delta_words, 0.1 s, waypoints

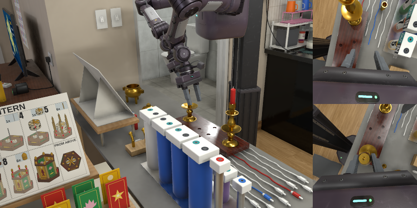R 121 501 1435, 41 87 -28, -57 0 -82, 33. L 139 520 1232, 22 94 -26, -76 0 -65, 50. Base. Camera 733, -2 39 92, 100 5 0

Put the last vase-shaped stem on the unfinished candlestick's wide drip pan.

R right 10 down 4 near 18 tipaway 0 close 33 L right 0 tipaway 0 B500500500
